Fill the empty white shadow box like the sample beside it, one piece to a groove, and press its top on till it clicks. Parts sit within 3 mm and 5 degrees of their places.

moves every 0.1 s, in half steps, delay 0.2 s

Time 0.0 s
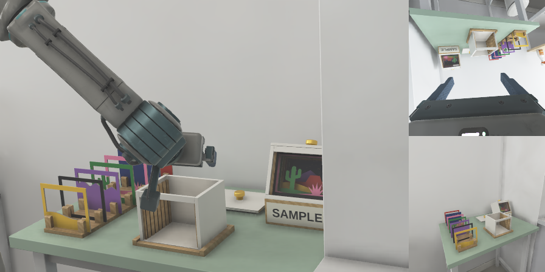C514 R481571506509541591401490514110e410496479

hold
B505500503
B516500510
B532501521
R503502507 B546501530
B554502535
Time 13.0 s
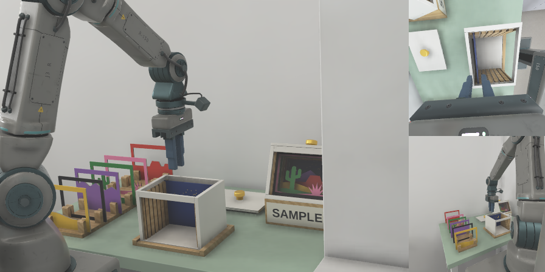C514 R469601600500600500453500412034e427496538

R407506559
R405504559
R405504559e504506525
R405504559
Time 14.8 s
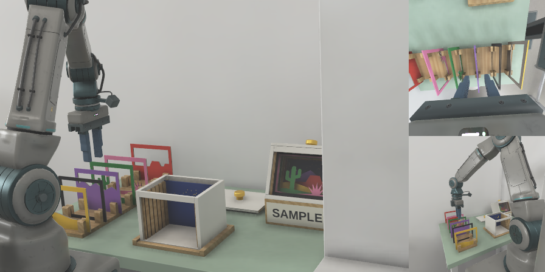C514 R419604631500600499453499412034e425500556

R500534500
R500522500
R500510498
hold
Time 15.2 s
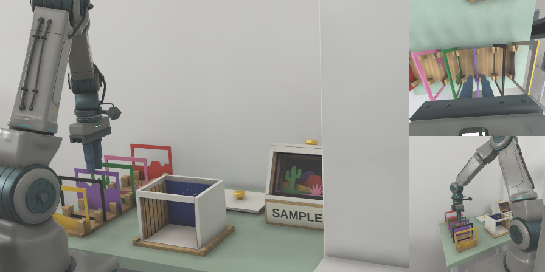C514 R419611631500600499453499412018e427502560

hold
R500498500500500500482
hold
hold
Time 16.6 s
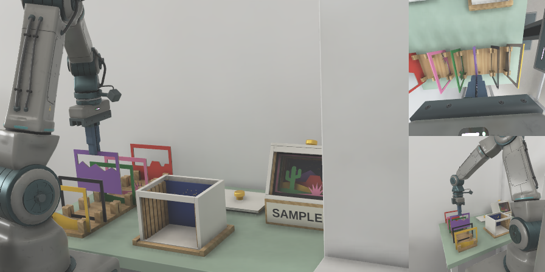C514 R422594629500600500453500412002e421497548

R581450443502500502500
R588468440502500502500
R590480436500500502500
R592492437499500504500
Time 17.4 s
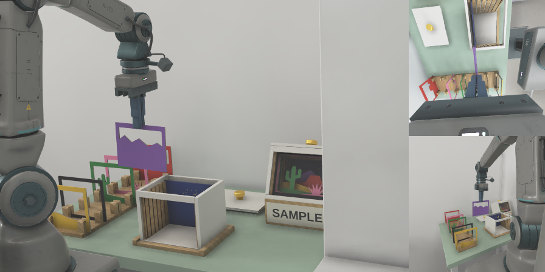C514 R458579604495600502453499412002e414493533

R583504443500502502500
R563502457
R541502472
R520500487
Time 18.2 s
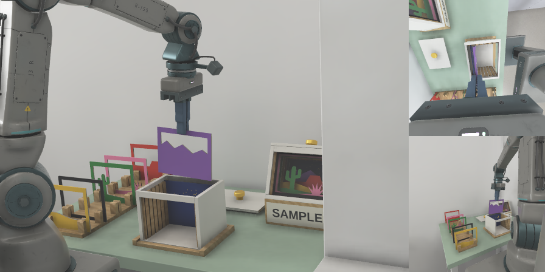C514 R480580589493600503453499412002e420494533

R502516500502498502500
R506516499
R507512497
R505508497
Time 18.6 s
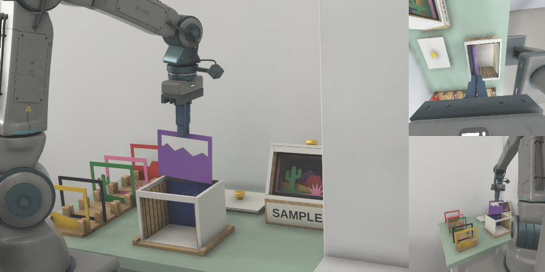C514 R480583589492600503454499411002e422494533

R502508498
R500508500500500498500
R498508502498500498500
R498504500498500498500
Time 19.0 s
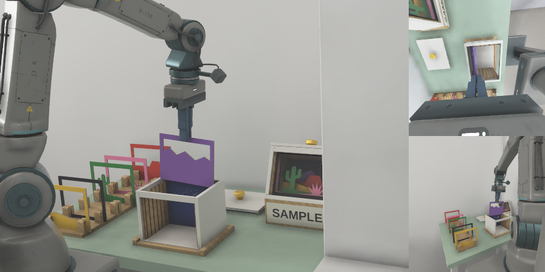C514 R481585589493600504453500411002e422494534

R498502500
R500500500
hold
R500500502
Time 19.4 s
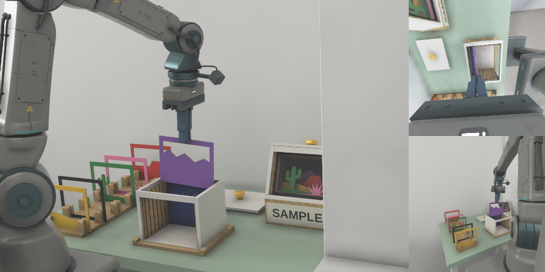C514 R480585589494600503453500412002e422494534

R498502502498500498500
R496506501499500496500
R495514503497500495500
R495522503497500495500
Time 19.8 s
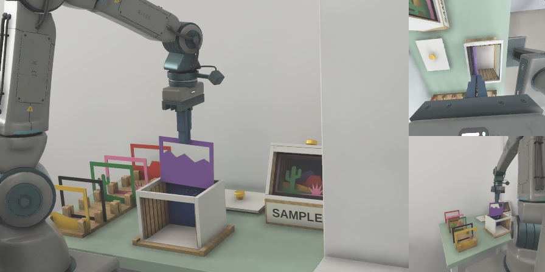C514 R480586589495600502453499412002e422494534

R495542503499500496500
R496560501499500496500
R498576502
R500582502e545512513
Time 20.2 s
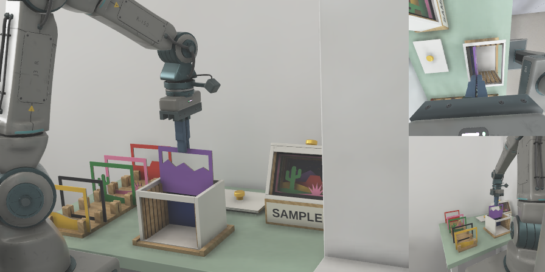C514 R479593589498600500453499412002e423494535

R498574500
R498558500
R498538500
R500520500
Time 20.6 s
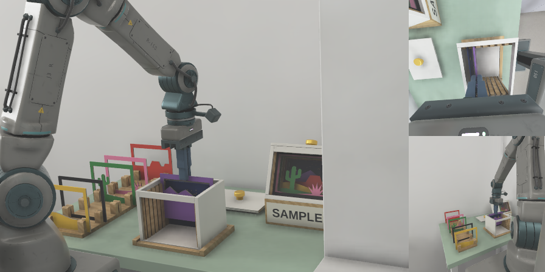C514 R479609589499600500453499412002e431497538

R500508500
R500502500500500500510
R500502500500500500506
R500502500
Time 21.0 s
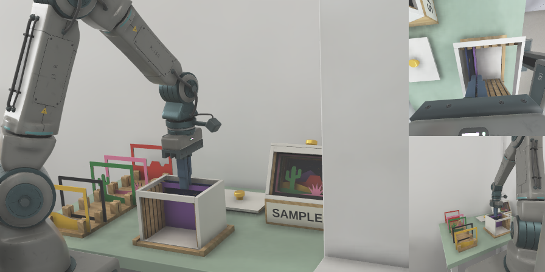C514 R479613589499600500453499412011e434498539

hold
hold
hold
hold
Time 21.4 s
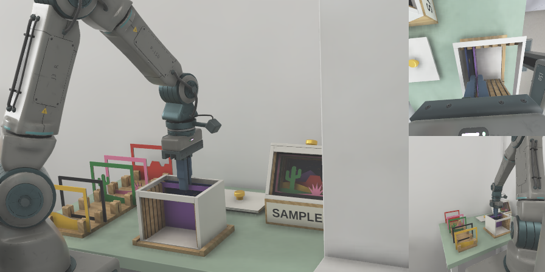C514 R479613589499600500453499412005e434498539

hold
R500476500
R497454504
R490444529
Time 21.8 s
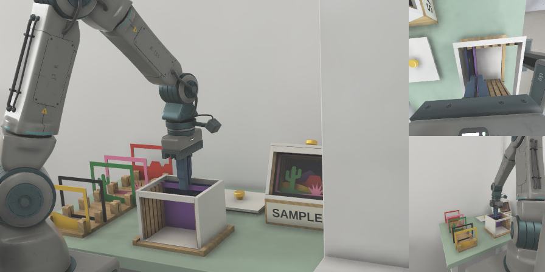C514 R479611590499600500453499412005e433498539

R481448560500500500529
R475468585
R472490597
R469502603
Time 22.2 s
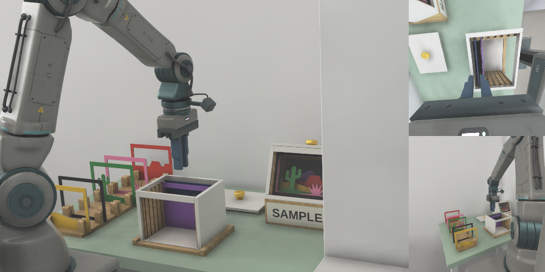C514 R476601598499600500453500412029e430497539

R469504603
R469504603
R469504603e530530559
R469504603e527534563
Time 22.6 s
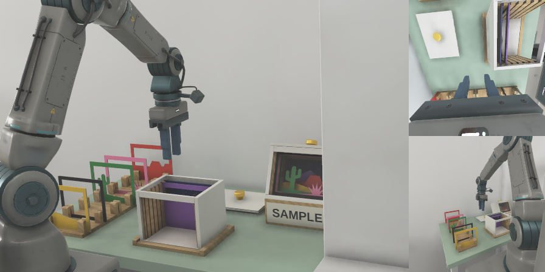C514 R469601620499600499453499412034e435500549

R469504601e521536566
R469504601
R469504601500500498500
R469506601
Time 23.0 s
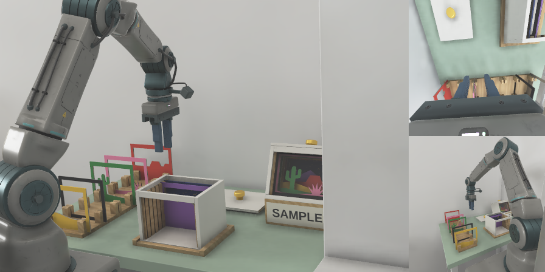C514 R462602645499600499454499411034e442510567

R471506601
R471504601
R469504601
R470504595
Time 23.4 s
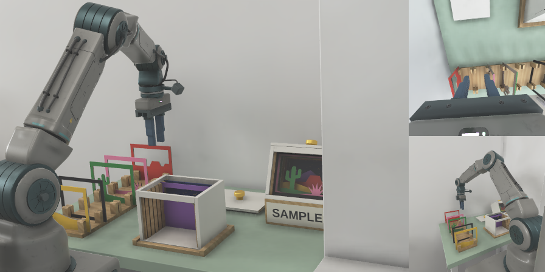C514 R456603664499600499453499412034e442518579

R473504587
R480502566
R488502543
R495498520
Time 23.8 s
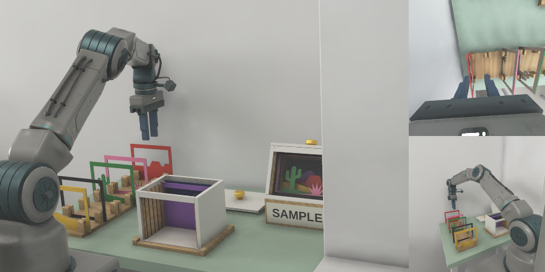C514 R450604685499600499454499411034e437537599

hold
hold
R502500500
hold
R500500500
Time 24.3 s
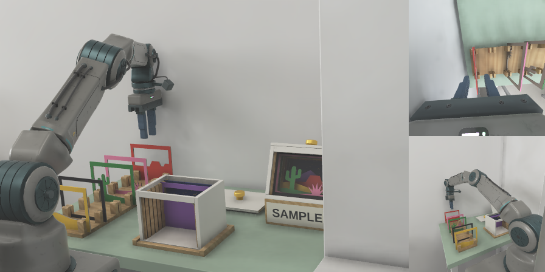C514 R449604687500600499454499411034e437540601

R500500500
R500510502
R499520504500500500491
R497530504
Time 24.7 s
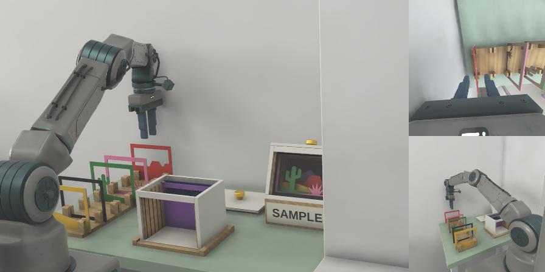C514 R449604688500600499454499411034e437540601

R497536504500500500486
R500530502
R502520500
Re508504501
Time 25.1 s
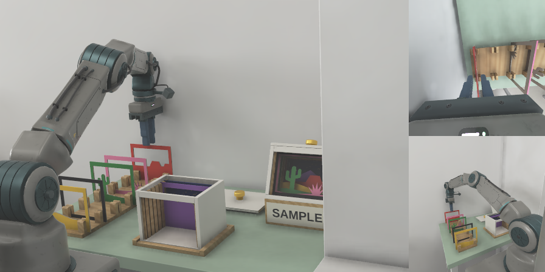C514 R449612689500600499454499411018e437542603

R500502500
hold
R498500500500500500482
hold
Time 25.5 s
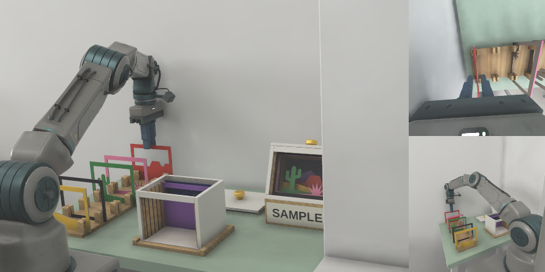C514 R449613689500600499454499411018e438543602

hold
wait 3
R500476500
R502448498
R505420493
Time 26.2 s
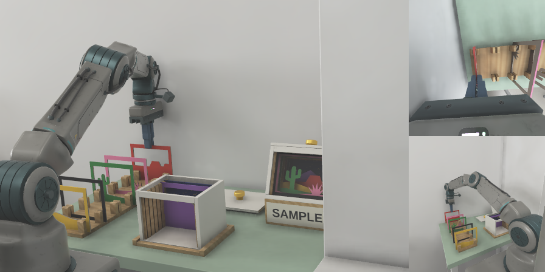C514 R449613689500600499454499411002e437542602

R513406482
R528408462
R543418442
R549434426
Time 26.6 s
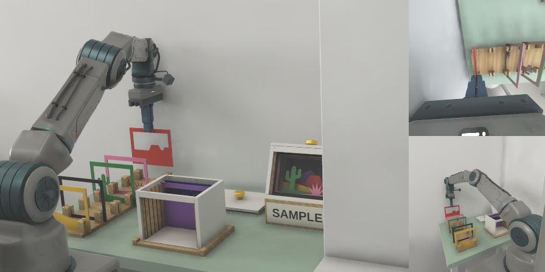C514 R451595686500600500454499411002e437535598

R547448416e525430423
R538464404500500502500
R533476398
R527486395500500502500
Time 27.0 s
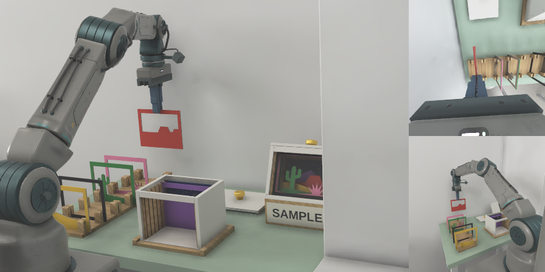C514 R460583672500600500454499411002e441524586

R523494394500500502500
R522498392501500504500
R520498390
R520500392
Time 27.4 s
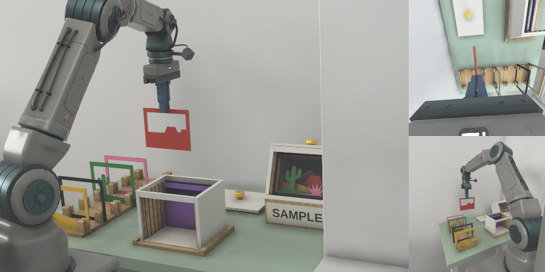C514 R466580650498600500454499411002e440509566

R520500392500500502500
R520500392499500504500
R522500390
R520502392502500502500
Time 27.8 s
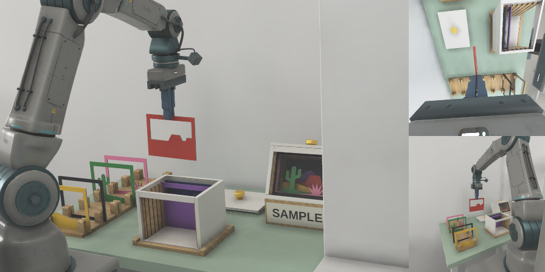C514 R470580626496600502454500411002e434500549

R520502394502500502500
R519500398
R518500406500500502500
R513502427
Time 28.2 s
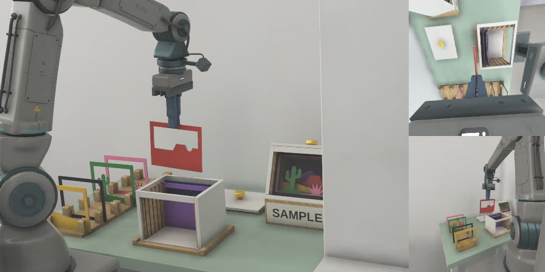C514 R475580600494600503453500412002e421494535

R509502451
R505500477
hold
hold
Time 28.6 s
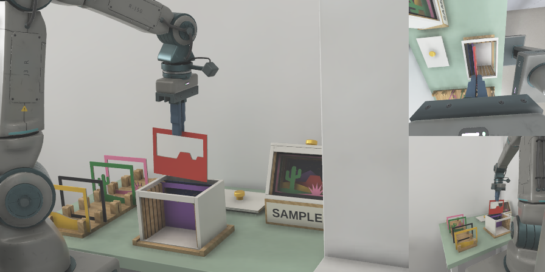C514 R477580586493600504453500412002e417493531

hold
R502508500
R504516501
R506516499
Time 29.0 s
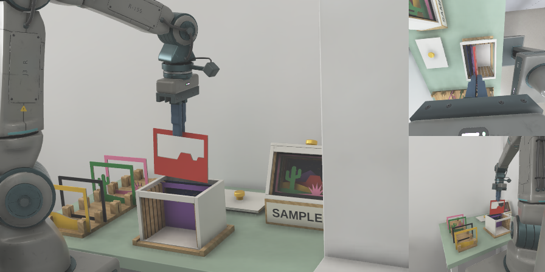C514 R477580586493600503453500412002e417493531

R507512497498500500500
R505510497
R502508498
R500508500
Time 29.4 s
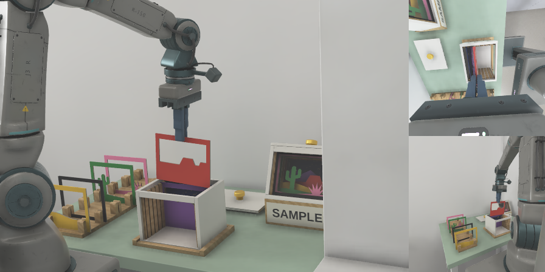C514 R479584585493600503453499412002e419494532

R498508500498500498500
hold
hold
R500500500
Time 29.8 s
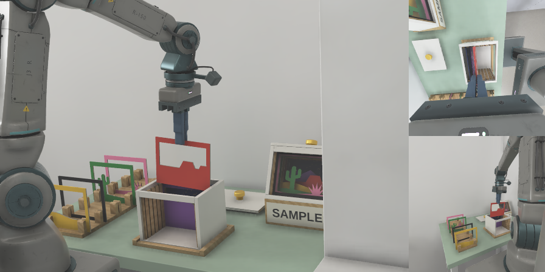C514 R478585585494600502453499411002e419494532

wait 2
R498504502500502498500
R498508502499502496500
R496514501499500494500
R496522501499498494500
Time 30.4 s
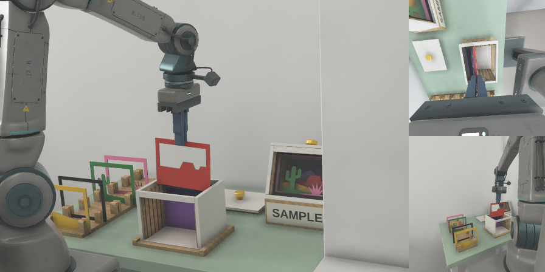C514 R478586586496600502453499412002e418494532

R495540503499500496500
R495560503498500498500
R498576502498500498500
R498584500
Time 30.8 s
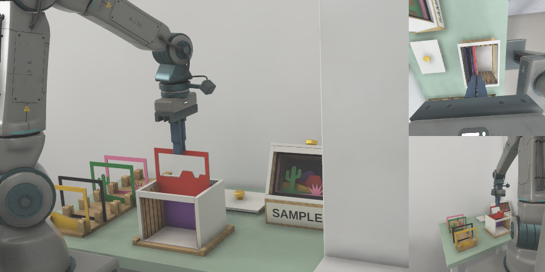C514 R477593586499600500453500412002e419494533

R500574500e547510513
R500558500
R500536500
R498522500
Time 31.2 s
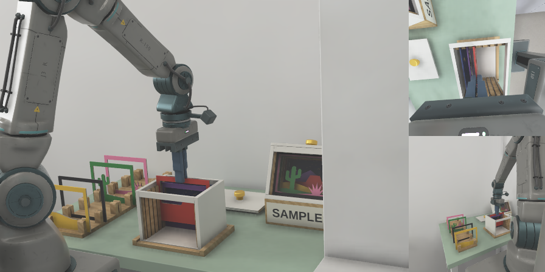C514 R477609586500600499453499412002e428496537

hold
R500502500500500500510
R500502500500500500506
hold
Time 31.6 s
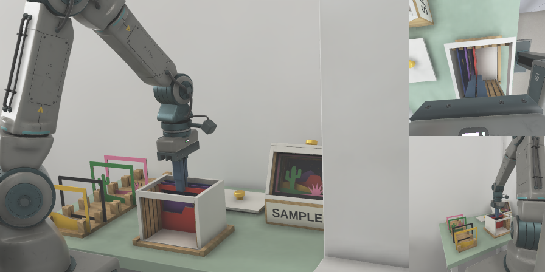C514 R477613586500600500453500412002e431497538

hold
hold
hold
hold
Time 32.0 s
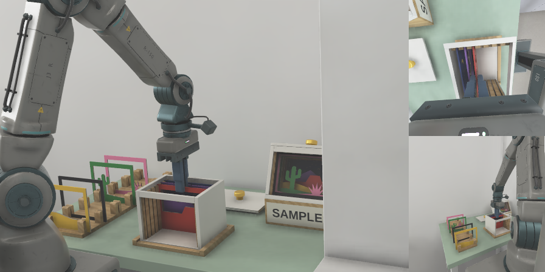C514 R477613586500600500453500412005e431497538

R500480500
R496458499
R473442504
R448440511500500500529
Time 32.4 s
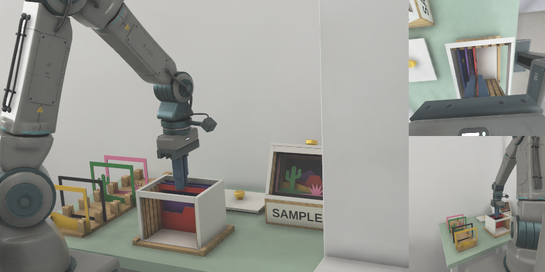C514 R477610586500600500453500412005e430496537

R425460517
R408486521
R402500522
R400502524
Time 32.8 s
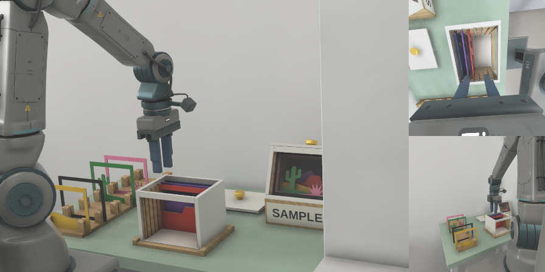C514 R461600589500600500453500412034e415493533

R400504522500498502500
R402504522
R402504522
R400504524
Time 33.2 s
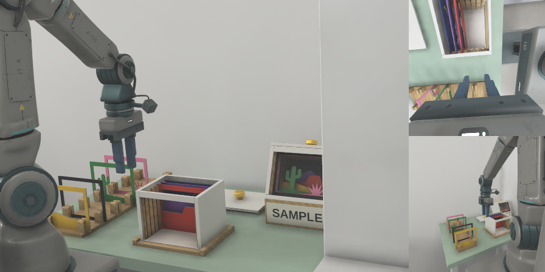C514 R440601594500600499454500411034e406493530

R400504524
R402504522
R408504521
R417504518
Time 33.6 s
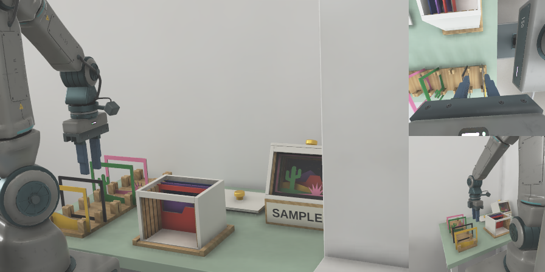C514 R418602599500600499454499411034e402493529

R437502515
R460502510
R481500505
R494500501
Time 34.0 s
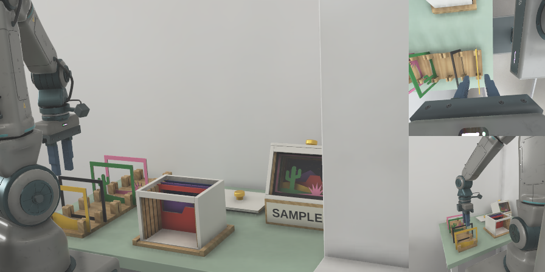C514 R405603602500600499454500411034e403493530

hold
hold
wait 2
R502512498
R502524498500500500491
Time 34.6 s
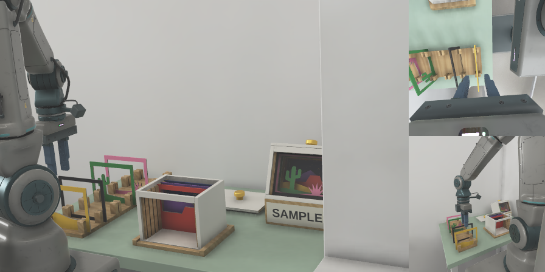C514 R404603602500600499454499411034e403493531

R502536498
R502540498500500500489
R500534500
R500522500
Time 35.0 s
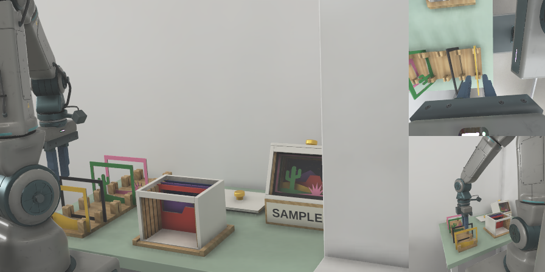C514 R404607602500600499454499411025e406493534

R500510500
hold
hold
R500500500500500500482
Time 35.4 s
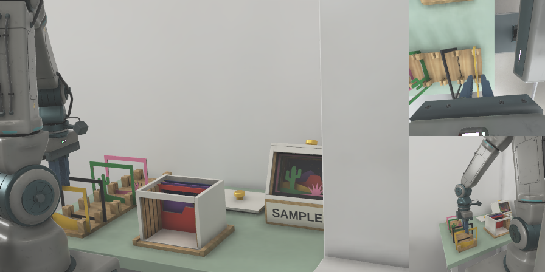C514 R404613602500600499454499411018e410494538

hold
hold
hold
hold
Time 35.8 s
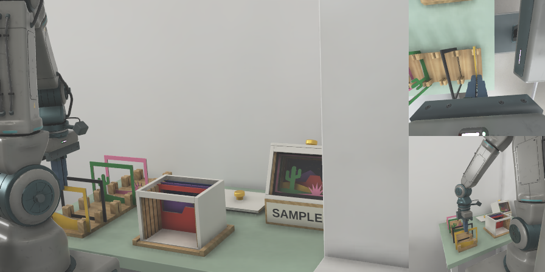C514 R404613602500600499454499411002e410494539

hold
R502474500
R504446501
R510418497
R523404493e431500435
R546406489498500500500e437504446
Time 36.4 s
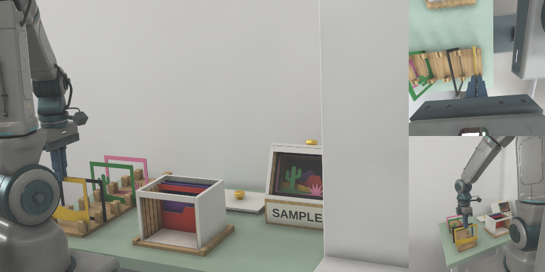C514 R405605602500600499453499411002e406493534

R567418482e457506463
R586434478500500502500
R599450474502500502500
R605468471502500502500
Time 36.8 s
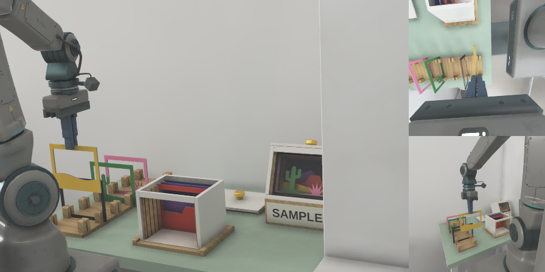C514 R416586599499600499454499411002e393493522

R608482469500502502500
R608492469500502502500
R610496469502500502500
R610502469502500502500
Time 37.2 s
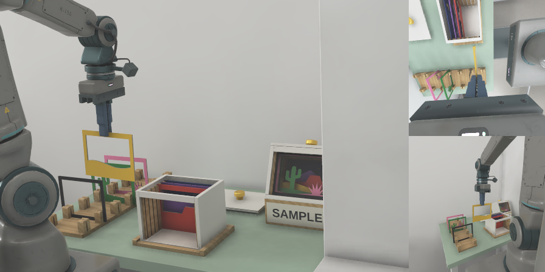C514 R438579593496600501453499412002e394493522

R608504469502500502500
R603504471502500502500
R595504471502500502500
R572504478
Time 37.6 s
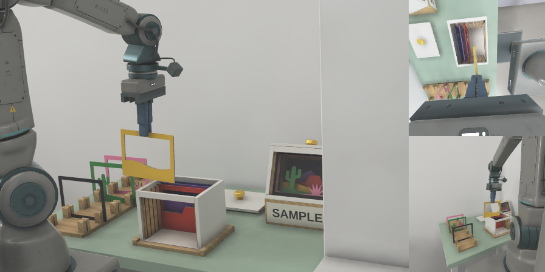C514 R461580586494600502453499412002e404493526

R548502487
R523500493
hold
hold
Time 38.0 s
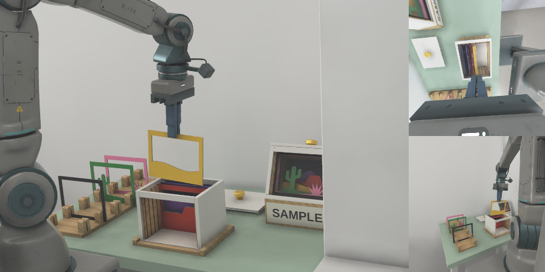C514 R475580582493600503453499412002e413493530

hold
hold
R502508500
R504516501
